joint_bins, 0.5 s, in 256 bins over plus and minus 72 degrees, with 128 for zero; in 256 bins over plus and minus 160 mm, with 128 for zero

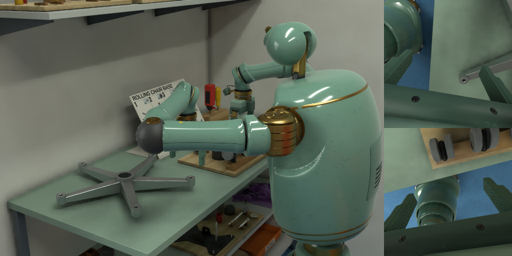R joints 114 64 -95 133 133 -110 112, 387 -252 188, 0 0 -100, -14 -99 0, 110. L joints 102 34 -82 118 -127 119 123, 431 111 188, 0 -1 -100, 98 -18 0, 110. Torso joints 240. Base. Camera -261 1361 750, 45 -84 -31, -88 -47 -2

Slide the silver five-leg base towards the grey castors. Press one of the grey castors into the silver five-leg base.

112 122 128 112 110 137 113 171 129 120 123 102 127 123 112 194 128 128 128 128
